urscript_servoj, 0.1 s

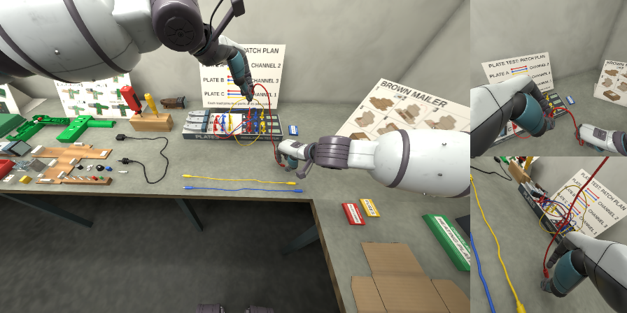R joints 113 64 -108 128 32 -47 56, 628 -188 815, 13 -5 -99, 86 51 9, 14, tips 21 33 153, 23 82 155, 8 54 93. L joints 125 46 -84 122 71 -61 85, 666 -21 1112, -8 -47 -88, -99 12 3, 0, tips 21 -43 153, 24 -71 155, 9 -56 78. Torso joints 407. Base. Camera 222 3 1353, 63 3 -78, 4 -100 0
servoj([1.9687, 1.1140, -1.8926, 2.2293, 0.5637, -0.8189, 0.9702]) # right
rq_move(224) # right
set_thumb([0.021, 0.033, 0.153]) # right
set_index([0.023, 0.082, 0.155]) # right
set_middle([0.008, 0.054, 0.093]) # right
servoj([2.1865, 0.8079, -1.4694, 2.1246, 1.2396, -1.0717, 1.4822]) # left
rq_move(255) # left
set_thumb([0.021, -0.043, 0.153]) # left
set_index([0.024, -0.071, 0.155]) # left
set_middle([0.009, -0.056, 0.078]) # left
set_torso([0.407])
set_base([0.000, 0.000, 0.0000])

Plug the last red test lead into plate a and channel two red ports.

servoj([1.9647, 1.1101, -1.8916, 2.2276, 0.5598, -0.8199, 0.9746]) # right
rq_move(234) # right
set_thumb([0.021, 0.038, 0.153]) # right
set_index([0.023, 0.079, 0.155]) # right
set_middle([0.008, 0.055, 0.092]) # right
set_thumb([0.022, -0.050, 0.151]) # left
set_index([0.025, -0.064, 0.153]) # left
set_base([0.000, 0.000, 0.0001])
